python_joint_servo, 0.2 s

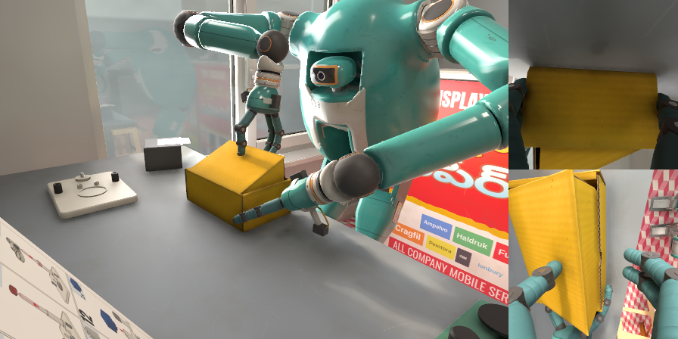R joints 103 40 -83 118 -105 84 103, 402 -21 125, 20 -2 -98, -98 2 -20, 71, tips 0 -45 146, 12 43 147, -12 43 146. L joints 64 61 -71 91 -41 38 1, 472 89 33, 1 -85 -53, 100 1 1, 126, tips 0 78 143, 12 -77 144, -12 -81 142. Torso joints 438. Base. Camera 941 559 344, -64 -70 -32, -74 68 0
right.servo_j([1.800, 0.705, -1.446, 2.067, -1.836, 1.467, 1.798])
right.gripper.move(0.071)
right.move_thumb(0.000, -0.045, 0.146)
right.move_index(0.012, 0.043, 0.147)
right.move_middle(-0.012, 0.043, 0.146)
left.servo_j([1.122, 1.068, -1.234, 1.589, -0.715, 0.665, 0.009])
left.gripper.move(0.126)
left.move_thumb(0.000, 0.078, 0.143)
left.move_index(0.012, -0.077, 0.144)
left.move_middle(-0.012, -0.081, 0.142)
torso.move(0.438)
base.move(0.000, 0.000, 0.000)

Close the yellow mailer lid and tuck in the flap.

right.servo_j([1.782, 0.691, -1.469, 2.083, -1.852, 1.454, 1.827])
right.gripper.move(0.069)
right.move_thumb(0.000, -0.043, 0.145)
left.servo_j([1.137, 1.073, -1.258, 1.590, -0.691, 0.653, -0.010])
left.gripper.move(0.125)
left.move_thumb(0.000, 0.064, 0.149)
left.move_index(0.012, -0.062, 0.149)
left.move_middle(-0.012, -0.074, 0.145)
